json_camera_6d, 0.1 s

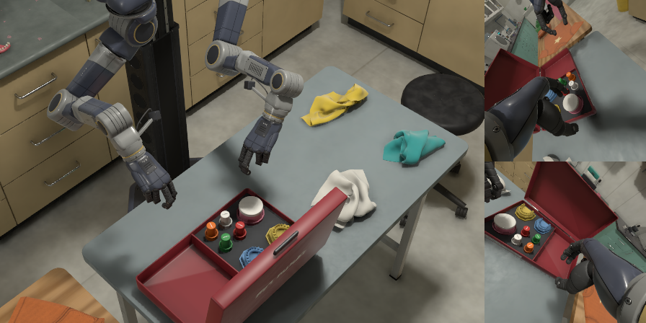R -210 89 1711, 0 67 74, 74 49 -45, 38, tips 15 20 124, 24 74 125, 6 73 125, -10 40 66, -22 39 60. L 36 -4 1849, 0 67 74, 60 -59 54, 70, tips 15 -4 124, 24 -89 126, 6 -90 125, -10 -40 66, -22 -39 60. Base. Camera 2353, 0 -67 -74
{"right": {"position": [-0.210, 0.089, 1.711], "rotation": [0.669, -0.554, 0.496, 0.743, 0.494, -0.451], "gripper": 0.038, "thumb": [0.015, 0.020, 0.124], "index": [0.024, 0.074, 0.125], "middle": [0.006, 0.073, 0.125], "ring": [-0.010, 0.040, 0.066], "little": [-0.022, 0.039, 0.060]}, "left": {"position": [0.036, -0.004, 1.849], "rotation": [-0.800, -0.447, 0.400, 0.600, -0.594, 0.536], "gripper": 0.070, "thumb": [0.015, -0.004, 0.124], "index": [0.024, -0.089, 0.126], "middle": [0.006, -0.090, 0.125], "ring": [-0.010, -0.040, 0.066], "little": [-0.022, -0.039, 0.060]}, "base": [0.000, 0.000, 0.000]}

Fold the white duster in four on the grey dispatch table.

{"right": {"position": [-0.210, 0.090, 1.710], "rotation": [0.669, -0.554, 0.496, 0.743, 0.495, -0.451], "gripper": 0.038, "thumb": [0.015, 0.020, 0.124], "index": [0.024, 0.074, 0.125], "middle": [0.006, 0.073, 0.125], "ring": [-0.010, 0.040, 0.066], "little": [-0.022, 0.039, 0.060]}, "left": {"position": [0.036, -0.003, 1.849], "rotation": [-0.800, -0.447, 0.399, 0.600, -0.595, 0.536], "gripper": 0.070, "thumb": [0.015, -0.004, 0.124], "index": [0.024, -0.089, 0.126], "middle": [0.006, -0.090, 0.125], "ring": [-0.010, -0.040, 0.066], "little": [-0.021, -0.039, 0.059]}, "base": [-0.023, 0.027, 0.000]}
